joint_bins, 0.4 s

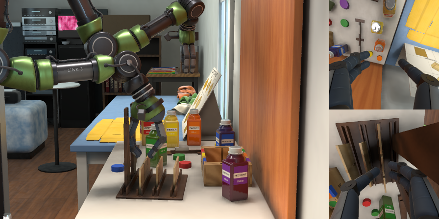R joints -23 -16 109 -17 -63 -149, 389 -113 97, -9 1 -100, -99 8 9, 17, tips 0 -18 146, 12 16 146, -12 16 146. L joints 17 17 103 -43 -109 -115, 512 423 282, 0 0 -100, -17 98 0, 60, tips 0 39 146, 12 -38 147, -12 -38 147. Torso joints 771. Base. Camera 475 -1487 425, -2 99 -15, 100 2 0

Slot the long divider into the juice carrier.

127 129 118 126 137 132 35 128 128 128 128 128 128 128 128 128 128 128 128 128 128 128 122 128 128 128 128 128 128 128 128 128 128 128 128 128
